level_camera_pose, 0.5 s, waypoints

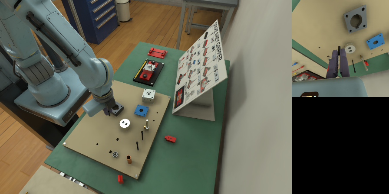R -154 506 353, 0 100 -1, 69 1 72, 6. Base. Camera 602, -1 77 64, 100 2 0
R461627338500600499569501572006 B500500500

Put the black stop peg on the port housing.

R484622381500600500582500557000
